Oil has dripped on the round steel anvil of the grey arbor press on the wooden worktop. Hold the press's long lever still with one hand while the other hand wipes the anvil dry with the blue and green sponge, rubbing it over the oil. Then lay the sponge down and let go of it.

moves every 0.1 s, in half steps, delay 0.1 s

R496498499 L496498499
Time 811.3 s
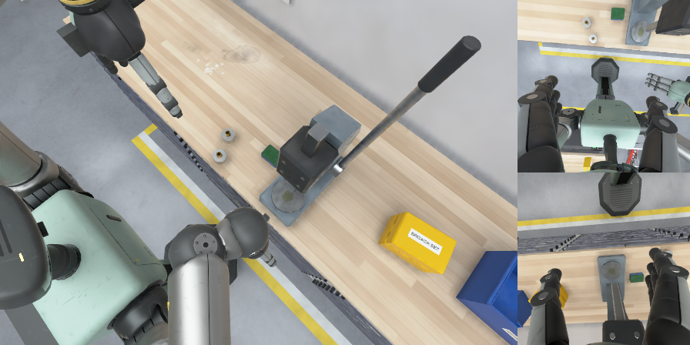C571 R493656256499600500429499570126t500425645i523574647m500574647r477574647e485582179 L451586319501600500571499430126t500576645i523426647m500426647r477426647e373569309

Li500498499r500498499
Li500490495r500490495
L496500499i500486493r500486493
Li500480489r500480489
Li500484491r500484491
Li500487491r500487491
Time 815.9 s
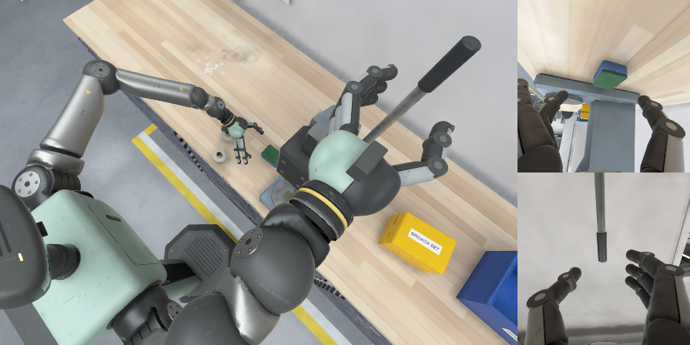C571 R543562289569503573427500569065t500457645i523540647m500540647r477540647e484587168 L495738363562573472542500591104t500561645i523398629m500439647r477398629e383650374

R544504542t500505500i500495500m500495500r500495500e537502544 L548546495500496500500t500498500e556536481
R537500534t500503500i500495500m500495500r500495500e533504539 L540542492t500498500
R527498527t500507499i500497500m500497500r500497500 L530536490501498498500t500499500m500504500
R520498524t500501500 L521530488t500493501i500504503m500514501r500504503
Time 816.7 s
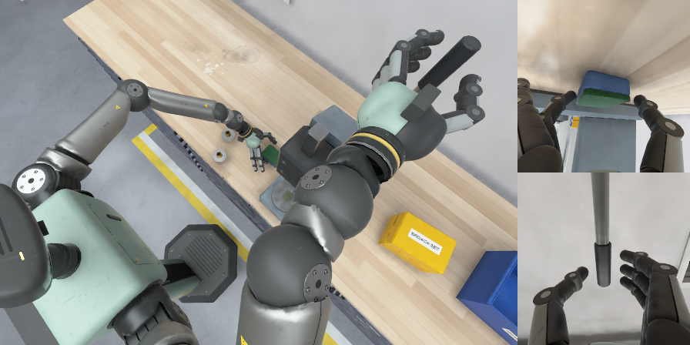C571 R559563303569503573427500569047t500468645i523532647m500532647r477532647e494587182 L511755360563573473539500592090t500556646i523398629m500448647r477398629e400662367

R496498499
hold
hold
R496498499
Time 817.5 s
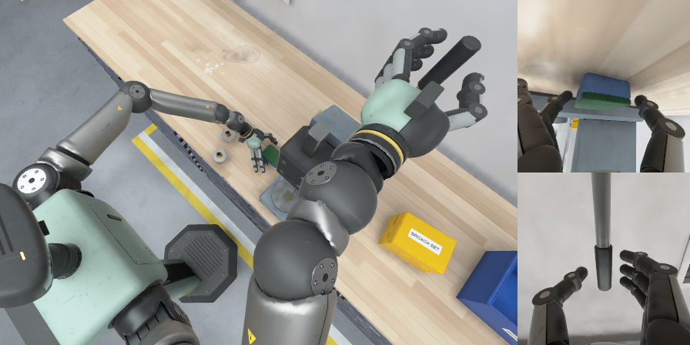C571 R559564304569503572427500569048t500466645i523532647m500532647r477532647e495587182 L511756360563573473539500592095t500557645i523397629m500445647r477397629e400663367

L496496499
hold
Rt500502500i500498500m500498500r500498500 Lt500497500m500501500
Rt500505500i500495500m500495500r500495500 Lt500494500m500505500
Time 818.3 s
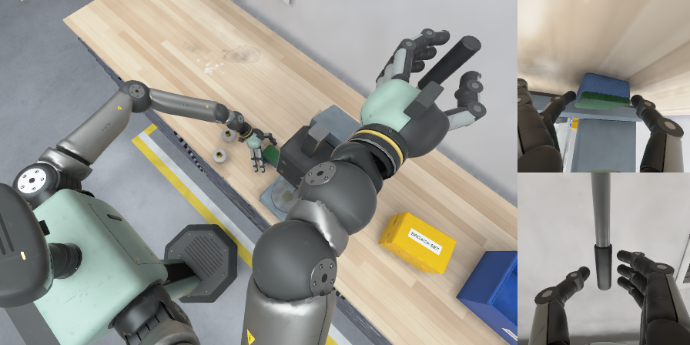C571 R559564304569503573427500569040t500470645i523528647m500528647r477528647e494587182 L511756360563573473539500592081t500550645i523397629m500452647r477397629e400662367

Rt500504500i500495500m500495500r500495500 Lt500495500m500511500
Rt500504500i500495500m500495500r500495500 Lt500494500m500512500
Rt500504500i500495500m500495500r500495500 Lt500493500m500511500
Rt500504500i500495500m500495500r500495500 Lt500491500m500505500
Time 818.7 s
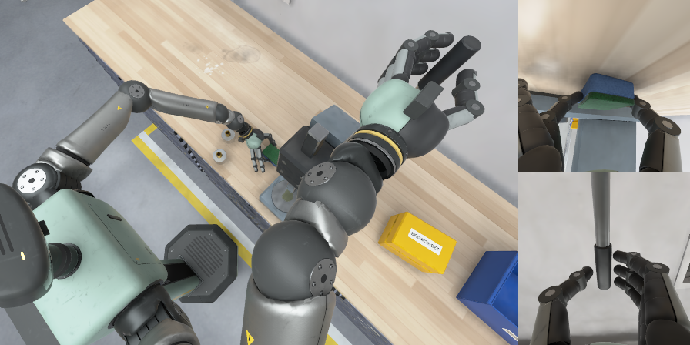C571 R559564304569503573427500569029t500475645i523522647m500522647r477522647e494587182 L511756360563573473539500592065t500545645i523397629m500462647r477397629e400662367

Rt500504500i500495500m500495500r500495500 Lt500489499m500506499
Rt500504500i500499500m500495500r500495500 Lt500496500m500503499
Rt500504501m500498500r500495500 Lt500497499i500502502m500510498r500502502
Rt500499501i500501500m500500499r500495500 Lt500494499i500506505m500516497r500506505
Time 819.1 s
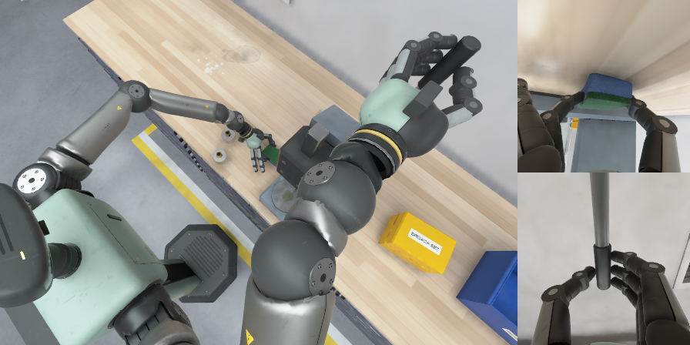C571 R559564304569503573427500569020t500479645i523518647m500517647r477517647e494587182 L511756360563573473539500592056t500539645i523397629m500465647r477397629e400662367

Rt500502499i500497499m500498499r500499499 Lt500491498m500520495
Rt500506498i500495499m500495499r500497499 Lt500490498i500506505r500506505
Rt500510496i500493498m500493498r500495497 Lt500489498i500506505m500515496r500506505
Lt500490499i500506505m500514497r500506505
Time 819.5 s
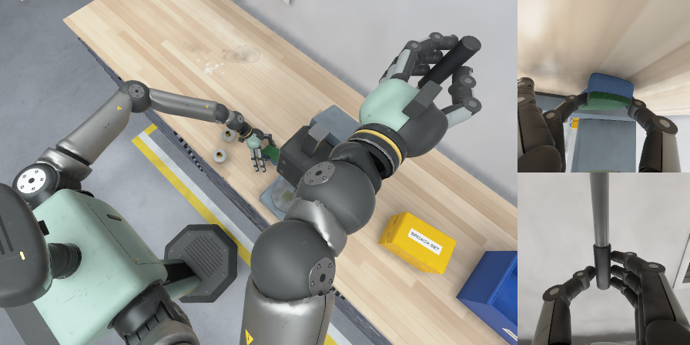C571 R559564304569503573427500569019t500480645i523518647m500517647r477516647e494587182 L511756360563573473539500592045t500537644i523403633m500474645r477403633e400662367

Rr500494498 L497494498t500490499i500507505r500507505
R497498498t500509497 L493478492i500507504m500513497r500507504
L488456489500498500500i500505503m500511498r500505503
L486434482500492500500t500494500i500506503m500508499r500506503
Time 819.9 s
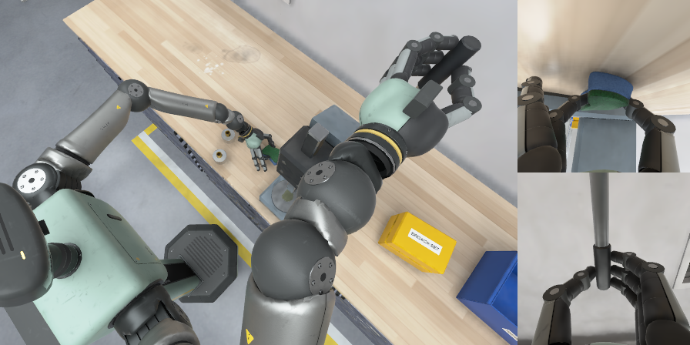C571 R559564304569503573427500569018t500481645i523517647m500516646r477515646e494587182 L511754360563573473539500592038t500533644i523410639m500477645r477410639e399661367

L483418473500486503500t500496500i500505503m500505499r500505503
Re502500507 L482414447501474506500t500497500i500503501m500504499r500503501e477440511
L483424421501466506500t500497500i500498499m500504499r500498499e492446501
L488450395500462503500t500497500i500494496m500504499r500494496e513466492
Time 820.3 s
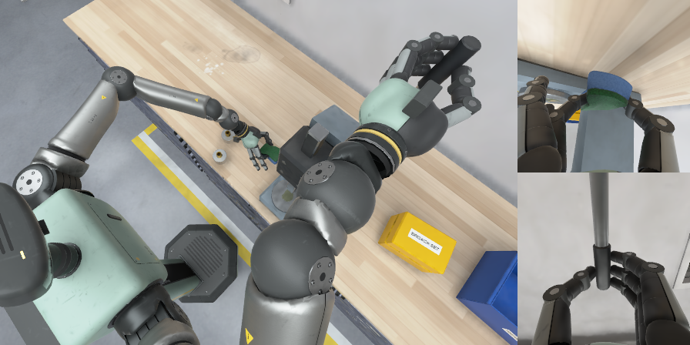C571 R559564304569503572427500569018t500480645i523517647m500516646r477515646e494587182 L507738353564574481528500596040t500533645i523416642m500476647r477416642e393650371

L493478381502462501500t500498500i500491495r500491495e548486478
L497494374502462501500i500491494m500505499r500491494e573496464
L499500376500460500500i500493495m500505499r500493495e592500448
L497502379501460498500i500495496r500495496
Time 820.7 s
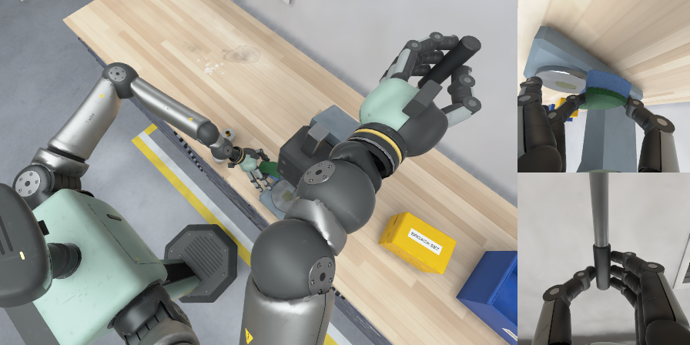C571 R559564304569503573427500569018t500480645i523517647m500516646r477515647e494587182 L506731329566575501499500600044t500535645i523408638m500473647r477408638e401645367

L497500389502464497500i500495497m500505499r500495497
L503500404501470496500t500497499i500496497r500496497
L509502420500478497500m500507498
L517504446501488498500t500496499i500501500m500508498r500501500
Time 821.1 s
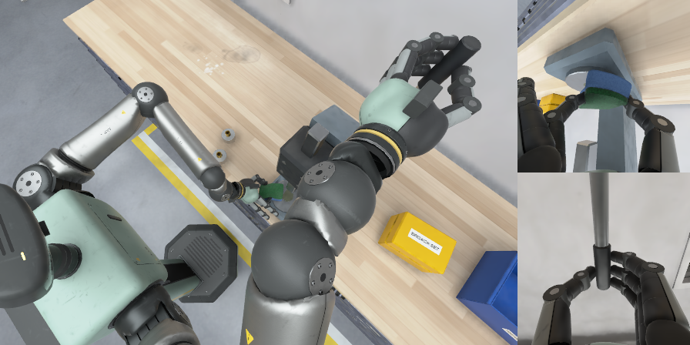C571 R559564304569503573427500569018t500481645i523517647m500516646r477515647e494587183 L506732306565574518473500596046t500535645i523402633m500471648r477402633e423648350

L522504469t500494499i500503502m500510498r500503502
R496498499500500500500 L513502485500498500500t500492499i500506505m500513497r500506505
Lt500491499i500505504r500505504
R497498498 Lt500492499i500507505r500507505
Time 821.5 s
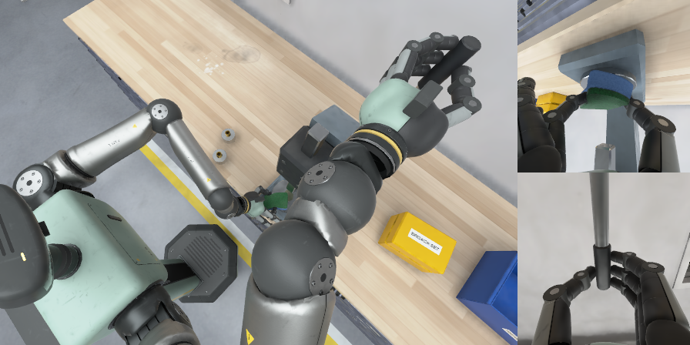C571 R559564304569503573427500569018t500481645i523517647m500516646r477515647e494587183 L511733297565573522468500595045t500535645i523404634m500473647r477404634e431650341

Lt500495499m500508498
Lt500497499m500506498
L499502502i500499499m500505499r500499499
L507510508t500497500i500496497m500504499r500496497
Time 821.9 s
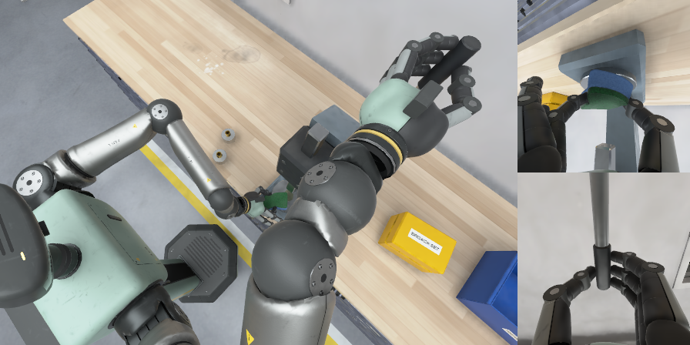C571 R559564304569503573427500569018t500481645i523517647m500516646r477515647e494587182 L511733297565573522468500595042t500534645i523410639m500474647r477410639e431650341

L513518512t500497500i500494496r500494496e498508503
Re504500505 L517522515i500494496r500494496e498506503
L518522513i500495497m500505499r500495497
L520520500i500497498m500506499r500497498
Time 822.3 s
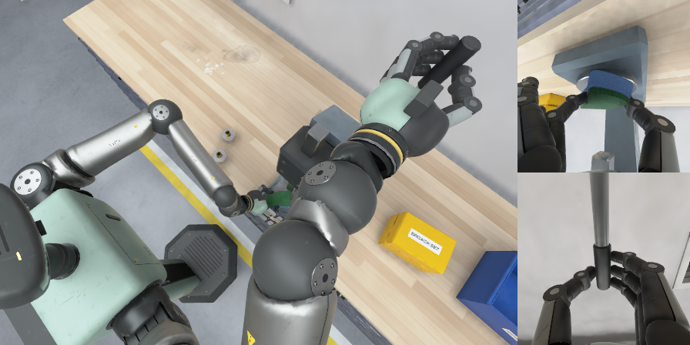C571 R559564304569503573427500569018t500481645i523517647m500516646r477515647e495586182 L514736300565573522468500595046t500536645i523405635m500472647r477405635e431651341

L524516488m500507498
L531514485t500495499i500499499m500508498r500499499
L534508490
L537506497t500494499i500499499m500509498r500499499
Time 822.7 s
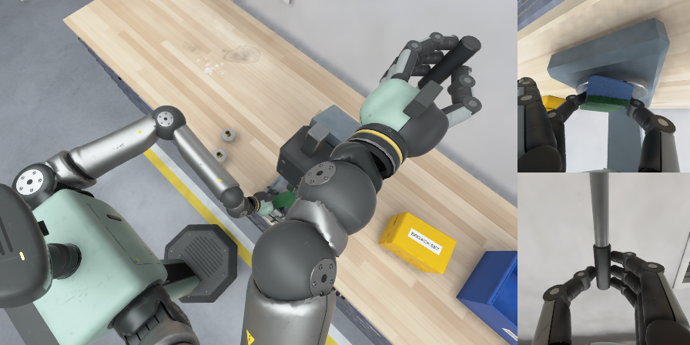C571 R559564304569503573427500569018t500481645i523517647m500516646r477515647e495587182 L520740299564573522468500595045t500536645i523403634m500473647r477403634e433655338

L536504504498502499500t500493499i500501500m500510498r500501500
L527502514i500501501r500501501
L515500523
L502500534i500499499r500499499
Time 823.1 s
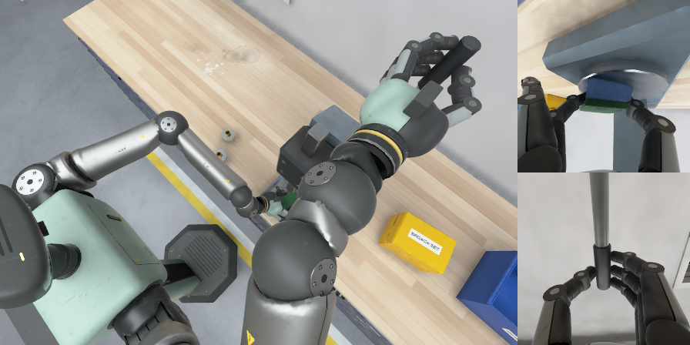C571 R559564304568503573427500569018t500481645i523517647m500516646r477515647e495587183 L527741300565573522468500595043t500535645i523406637m500474647r477406637e434656335

L495502541t500496500m500507499e488490523
L484502543t500497500i500498498m500506499r500498498
L476500537i500499499r500499499
L472502529t500498500m500506499
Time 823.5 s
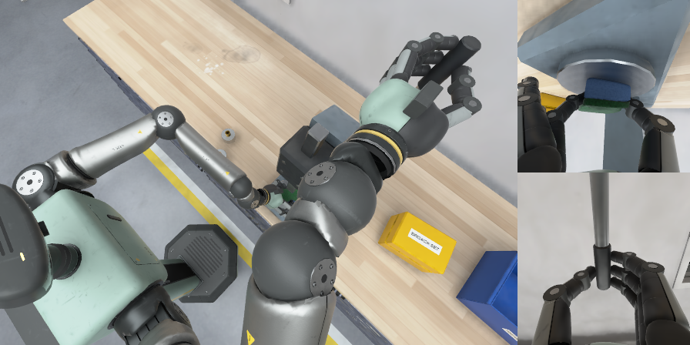C571 R559564304568503573427500568018t500481645i523517647m500516646r477515647e495587183 L527741307565573521469501595044t500534645i523405636m500472647r477405636e432654340

L472502514i500499499r500499499
L475502497i500498499r500498499
L479502482t500497499m500509498
L489502467t500496499i500501500m500510498r500501500
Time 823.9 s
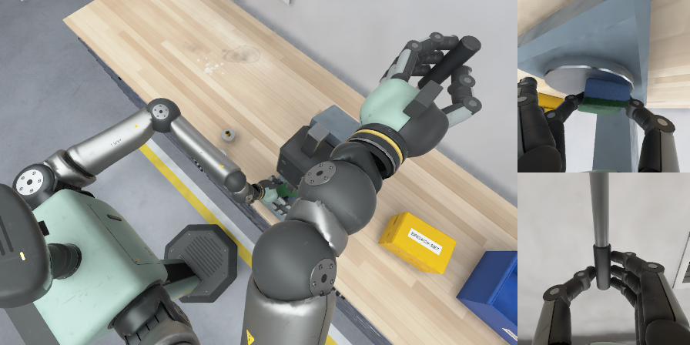C571 R559564304569503573427500569018t500481645i523517647m500516646r477515647e495587182 L523741311565573521468501595046t500535645i523404634m500471648r477404634e429653344

L498502459t500494499i500501500m500511497r500501500
L509500457t500492499i500502501m500512497r500502501
L515500462i500506504r500506504e523502465
L520500470i500506504r500506504
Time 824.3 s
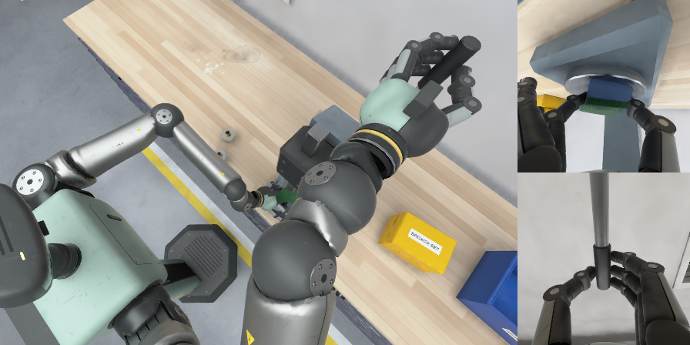C571 R559564304569503573427500569018t500481645i523517647m500516646r477515647e495587182 L523741303565573522468500595044t500536645i523404635m500474647r477404635e432655340

L521500485t500493499i500506504m500508498r500506504
L518500503t500495500m500506499
L511500518t500496500i500499500m500505499r500499500
L502502531i500497498m500504500r500497498
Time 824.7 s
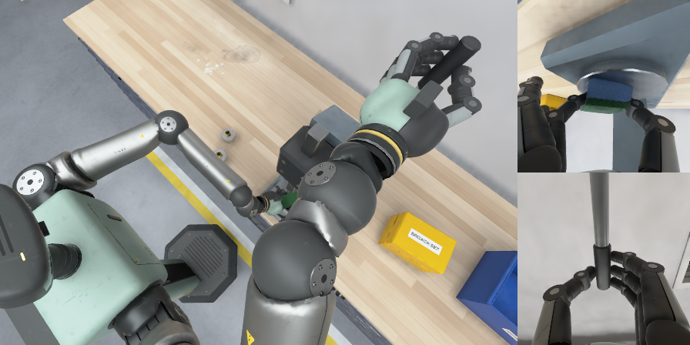C571 R559564304568503573427500569018t500481645i523517647m500516646r477515647e495587183 L528741300565573522468500595042t500535645i523411639m500475646r477411639e435655335

L493502540t500497500i500495497r500495497
L484500543i500495496m500505499r500495496
L476502540i500495496r500495496
L473502527i500496497r500496497
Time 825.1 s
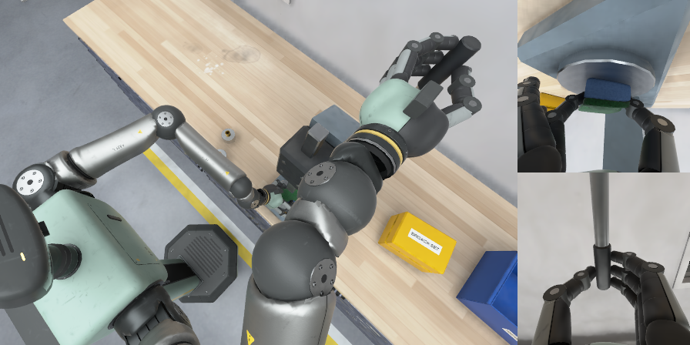C571 R559564304568503573427500569018t500481645i523517647m500516646r477515647e495587183 L527741307565573521468501595046t500535645i523406636m500471648r477406636e432654340

L471502513m500509498
L475502497t500494499i500501501m500513497r500501501
L480500483t500493499i500506504m500514497r500506504e504496495
L489502467i500506505r500506505
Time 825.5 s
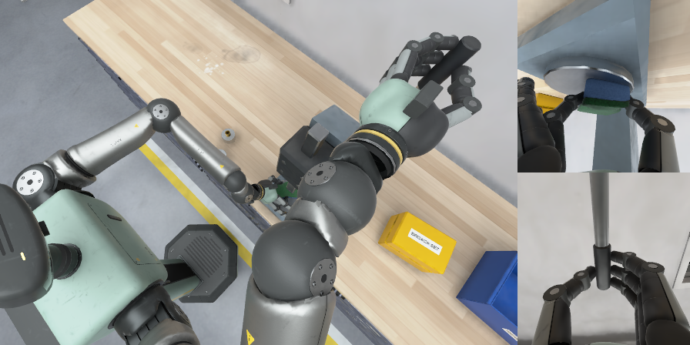C571 R559564304569503573427500569018t500481645i523517647m500516646r477515647e495587183 L523741311565573521468501595046t500535645i523403633m500471647r477403633e428654344

L495502462i500507504r500507504
L497502473t500495499i500505503m500508498r500505503
Li500501500m500506499r500501500
L497500498t500496500i500497498m500505499r500497498
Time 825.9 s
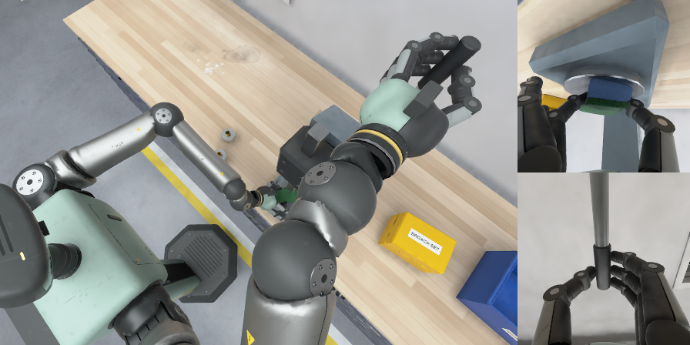C571 R559564304568503573427500568018t500481645i523517647m500516646r477515647e495587183 L522741305565573522468500595042t500535645i523411639m500475647r477411639e431654341

Rt500510496m500495499 Lt500497500i500495497m500504499r500495497
L495496496i500495497m500504499r500495496
L490482497i500495496m500504499r500495496
L480466497i500495497r500495497
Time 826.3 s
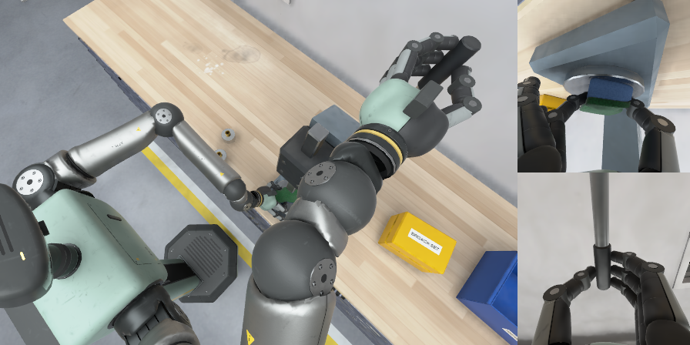C571 R559564304569503573427500569018t500481644i523517647m500516647r477515647e495587182 L522741304565573521468500595045t500536645i523407636m500473647r477407636e431654341

L458458504
L439462515502504501500t500494499i500499499m500509498r500499500
L440474545500514503500t500493499i500503502m500511498r500502501e441466564
L451488574499522504500i500504503
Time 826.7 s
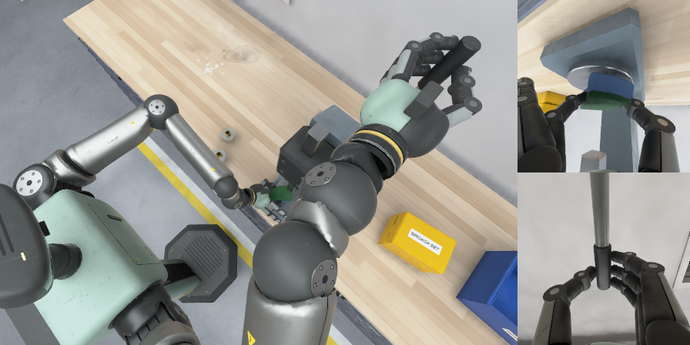C571 R559564304568503573427500568018t500481644i523518647m500517647r477515647e495587182 L514733306565573521470500595046t500536645i523402633m500472647r477401633e427649346

L471496598499530504500i500506504r500502501
L487498609498538503500t500495499m500508498r500505503
L495494615499540502500t500496499i500502502m500506498r500504503e405494559
L495496615498540499500i500498499r500501501e422496542
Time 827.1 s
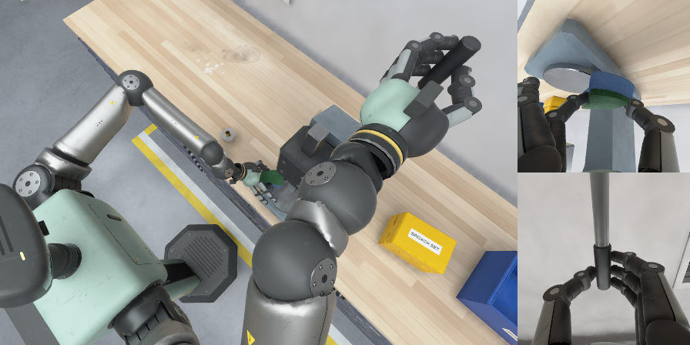C571 R559564304568503573427500569018t500481644i523518647m500517647r477515647e495587182 L507732325565575506491500600043t500535645i523408637m500474647r477405635e407645363

R497498498 L496508611498538499500t500497500i500497498m500505499r500498499
L500522602500536497500i500497497r500496498
L506542584500534497500i500496497r500496497
L508558560498530496500i500496497m500506499
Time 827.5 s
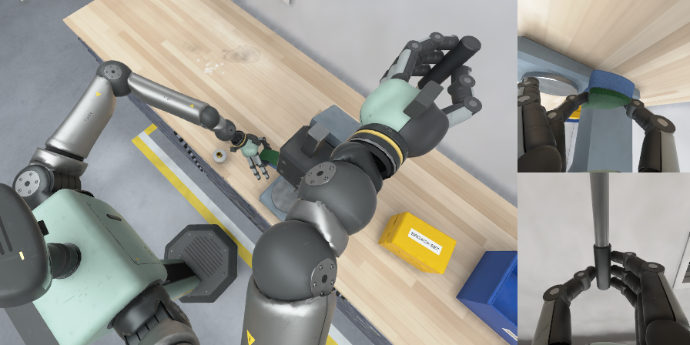C571 R559564304568503573427500569018t500481644i523518647m500516647r477515647e495587182 L507734349565575487520500598046t500536645i523406636m500472648r477405635e393646370

L507564537499524494500i500496497r500498498
L509558521501518496500r500498498
L508552513t500497499m500506498r500498498
L506542509i500499499
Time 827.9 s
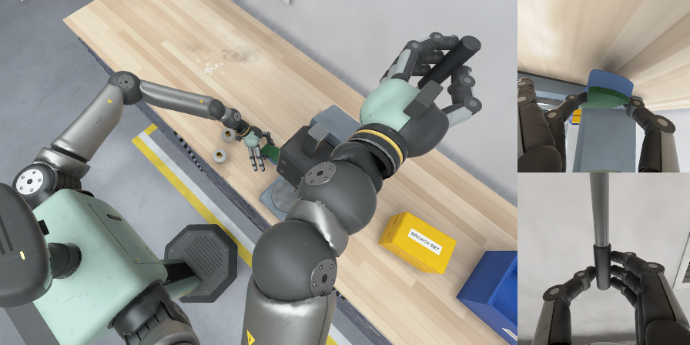C571 R559564304568503573427500569018t500481644i523517647m500516647r477515647e495587182 L509748358563573474538500592047t500536645i523401633m500472648r477402633e397656369

L504534505i500499499r500498499
L502524504500500500500t500494499m500509498r500499500
Lt500491499i500503503m500514497r500504503
Lt500488498i500506505m500518495r500506505
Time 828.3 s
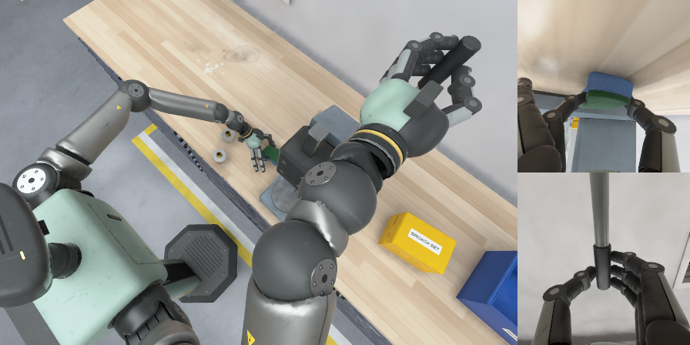C571 R559564304568503573427500569018t500481644i523517647m500516647r477515647e495587182 L511756360563573473539500592047t500536645i523400632m500471647r477399631e400662367

Lr500506505
Lt500492499i500506505m500512497r500506505
Lt500496499i500506504m500507498r500506504
Rt500506498i500496499m500496499r500495498 Lt500497500i500504503m500505499r500503502
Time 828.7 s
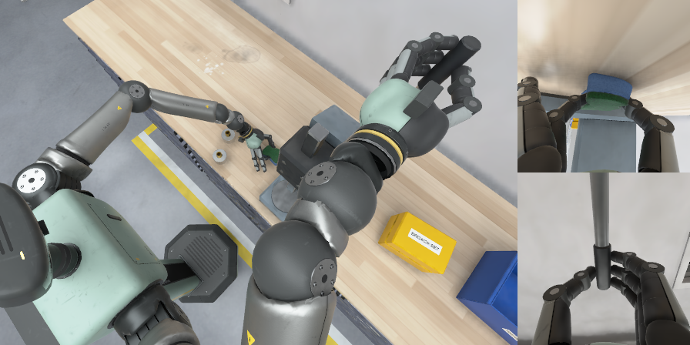C571 R559564304568503573427500569018t500481644i523518647m500516647r477515647e495587182 L511756360563573473539500592038t500532645i523406636m500477646r477405636e400662367

Rt500502500i500499500m500499500r500499500 Lt500504501i500499499m500496501r500497498
Rt500499500i500501500m500501500r500501500 Lt500516501i500492493m500480501r500491493
Lt500522500i500489491m500472499r500491493
Rt500499500i500501500m500501500r500501500 L498500499t500521499i500490492m500474498r500493494
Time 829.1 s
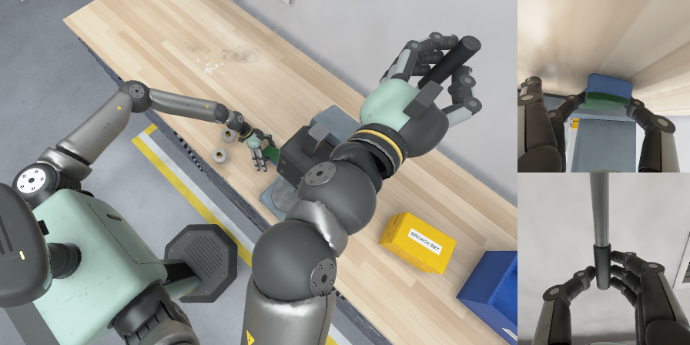C571 R559564304569503573427500569019t500480645i523518647m500517647r477516647e495587182 L511756360563573473539500592053t500538646i523407637m500468648r477406636e400662367

Ri500501500m500501500r500501500 Lt500515499r500495495
Rt500496500i500504500m500504500r500504500 Lt500507499m500493499r500497497
Rt500493500i500507500m500509500r500510500 Lm500499500
Rt500489500i500509500m500511500r500512500 Lm500501500
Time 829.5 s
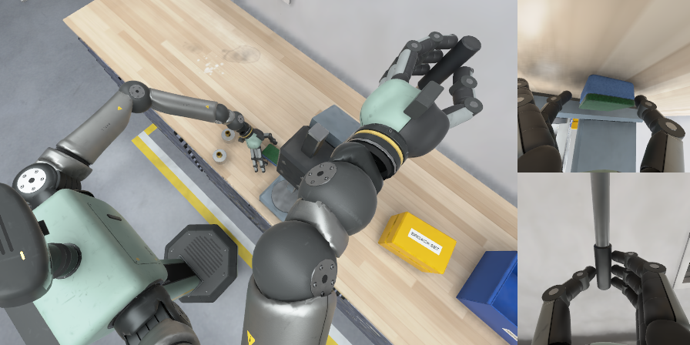C571 R559564304569503573427500569023t500479645i523520647m500519647r477518647e495587182 L511756360563573473539500592096t500557645i523397629m500443646r477399630e400663367

Rt500488500i500511500m500512500r500513500
Rm500508499
Rt500495500
hold
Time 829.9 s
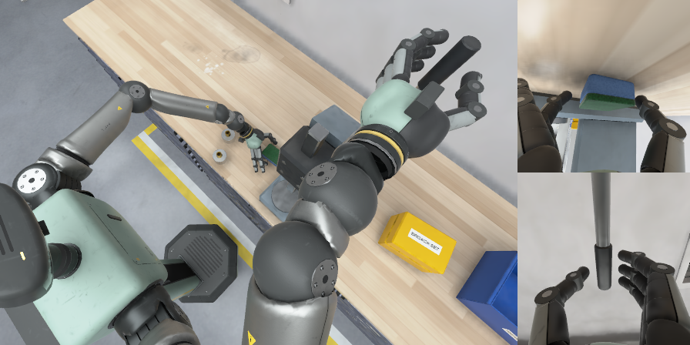C571 R559564304569503573427500569046t500468645i523531647m500531647r477531647e495587182 L511756360563573473539500592096t500557645i523397629m500444646r477398629e400663367

Rm500501500
R492498497 L496494499
R485498489 L488482503
R476496478 L478466506e485474511
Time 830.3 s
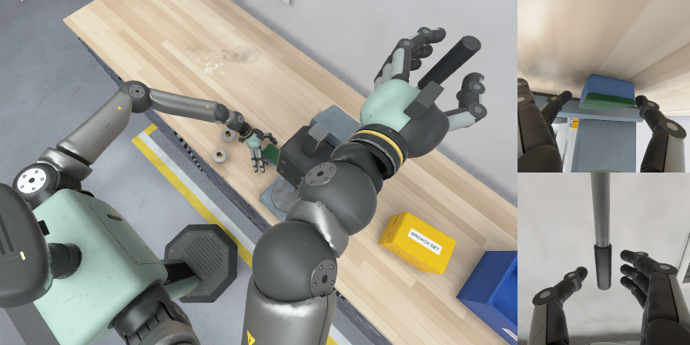C571 R559564304569503573427500569049t500466645i523533647m500533646r477533647e495587182 L511756360563573473539500592096t500558645i523397629m500444646r477398629e400662367

R465496467 L467452511e474460516
R458494459 L461440513
R454494451 L454428516
R450494449 L451424519
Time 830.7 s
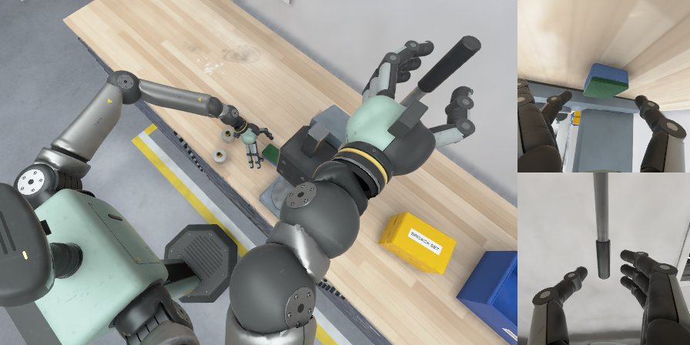C571 R553563297569503573427500569050t500466645i523533647m500533647r477533647e493588176 L505746363563573474539500592096t500558645i523397629m500444646r477398629e393654371

R453498453 L454430519
R459498461 L461440516
R468498466 L468448514
R476498472 L476460510
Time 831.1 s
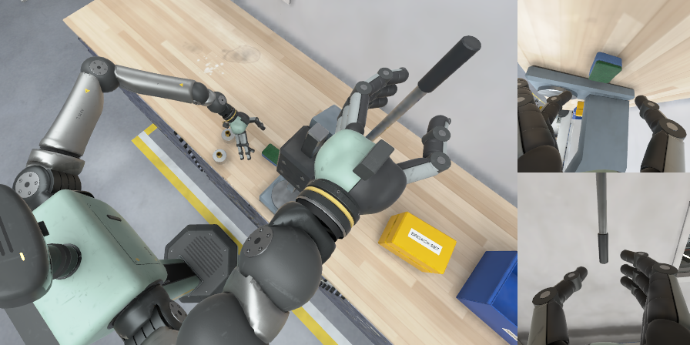C571 R543563287568503573427500568050t500466645i523533647m500533647r477533647e490591167 L496731367563573474539500592096t500558645i523397629m500444646r477398629e381644374

R485498484 L485478507
hold
hold
hold
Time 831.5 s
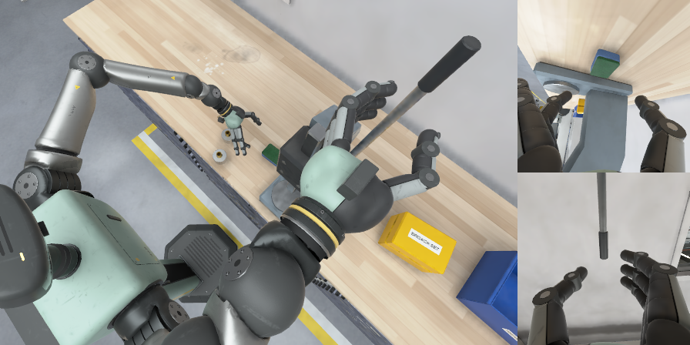C571 R540563284568503573427500568050t500466645i523533647m500533647r477533647e489592164 L492726368563573473539500592096t500558645i523397629m500444646r477398629e377641375

hold
hold
R495496494 L496498495
hold
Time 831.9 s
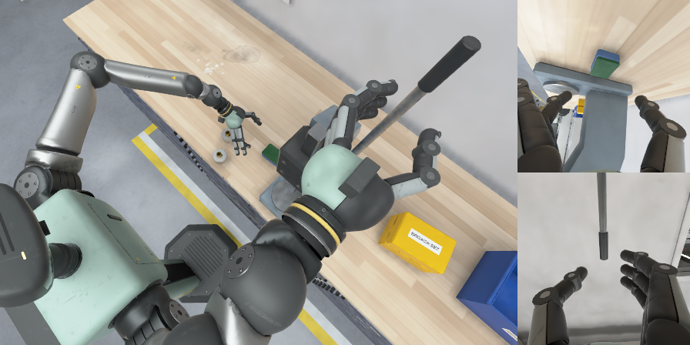C571 R540563284569503573427500569050t500466645i523533647m500533647r477533647e488592165 L493726368563573473539500592096t500558645i523397629m500444646r477398629e377642375

hold
hold
hold
hold
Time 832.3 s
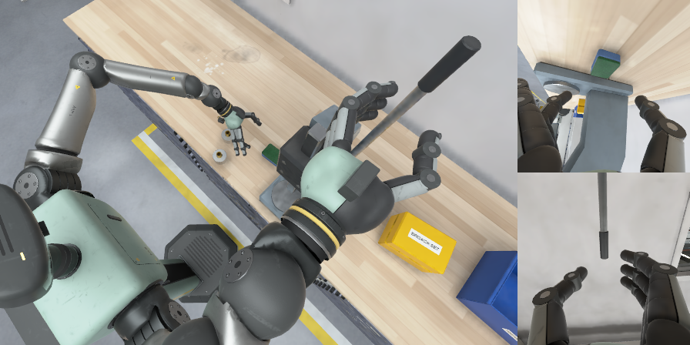C571 R540563283568503573427500569050t500466645i523533647m500533647r477533647e488592164 L492726368563573473539500592096t500558645i523397629m500444646r477398629e377642375

hold
hold
hold
hold
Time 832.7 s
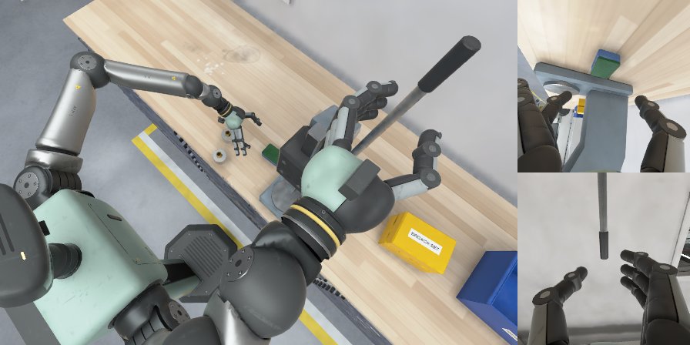C571 R540563284569503573427500569050t500466645i523533647m500533647r477533647e488592164 L492726368563573473539500592096t500558645i523397629m500444646r477398629e377642375

hold
hold
hold
hold
